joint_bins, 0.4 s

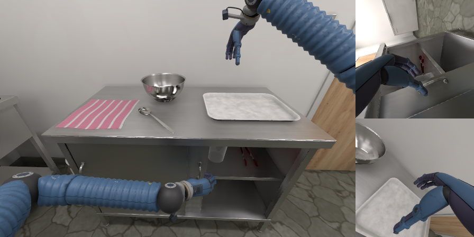R joints 106 36 -63 86 -115 96 -137, 863 -211 1159, 0 0 -100, 100 0 0, 116, tips 15 -27 139, 23 111 142, 6 111 142, -11 111 137. L joints 70 36 -92 129 1 -53 3, 596 -72 690, 83 -7 -56, 5 100 -5, 46, tips 14 -11 144, 23 -72 142, 6 -72 142, -10 -73 138. Torso joints 223. Camera 163 3 1284, 85 4 -53, 4 -100 -1

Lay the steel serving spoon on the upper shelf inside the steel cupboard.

128 128 128 128 128 128 128 255 128 128 128 128 128 128 128 128 128 128 128 128 163 150 139 151 204 145 133 100 128 128 128 128 128 128 128 128 128 128 128 128 128
